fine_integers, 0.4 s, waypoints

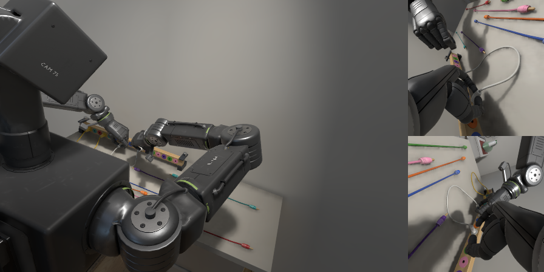R 538 84 77, 49 3 -87, 1 100 4, 10, tips 14 23 91, 14 56 91, 6 36 62, -8 34 56, -18 33 50. L 571 210 31, 29 -1 -96, 1 100 0, 2, tips 15 -28 90, 16 -48 91, 6 -37 55, -9 -35 49, -18 -34 44. Base. Camera -172 -333 647, 84 23 -50, 35 -92 16
53751,8375,7723,208,26320,520,1021,1420,2321,9058,1442,5554,9146,556,3650,6218,-801,3377,5572,-1809,3294,5025,57141,20968,3145,185,28518,-61,196,1486,-2784,9005,1584,-4767,9125,575,-3712,5543,-873,-3496,4897,-1791,-3392,4438,0,0,0

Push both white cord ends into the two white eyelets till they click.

53750,8361,7670,178,26393,429,1000,1391,2291,9033,1438,5534,9127,556,3654,6233,-803,3384,5501,-1798,3295,5033,57537,20942,3030,180,28417,-25,0,1478,-3102,8892,1580,-4425,8970,572,-3713,5474,-896,-3522,4895,-1749,-3393,4433,-4,38,2
